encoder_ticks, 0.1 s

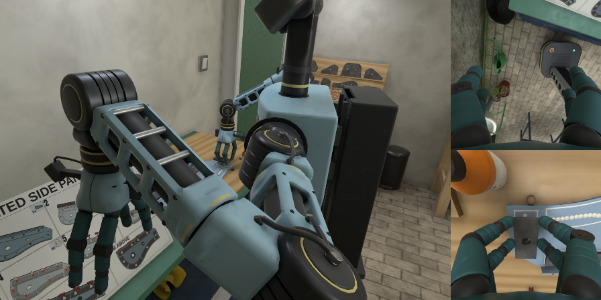R joints 40 106 -70 112 -89 59 113, 308 -499 876, 0 0 -100, 25 97 0, 31, tips 19 -23 131, 19 25 131, -19 24 130, -19 -23 131. L joints 104 107 -74 130 -73 115 -63, 272 409 1124, 0 0 -100, 0 -100 0, 112, tips 19 66 131, 19 -66 131, -19 -66 131, -19 66 131. Torso joints 724. Base. Camera 42 748 1444, 20 -90 -38, -97 -23 5
2500,3250,1249,3319,1034,2714,3330,31,19,-23,131,19,25,131,-19,24,130,-19,-23,131,3232,3264,1211,3529,1219,3360,1326,112,19,66,131,19,-66,131,-19,-66,131,-19,66,131,724,0,0,2048

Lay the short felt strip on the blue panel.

2488,3233,1236,3308,1020,2693,3325,16,19,-16,129,19,13,127,-19,12,127,-19,-12,127,3232,3264,1211,3529,1219,3360,1326,112,19,66,131,19,-66,131,-19,-66,131,-19,66,131,724,0,0,2048
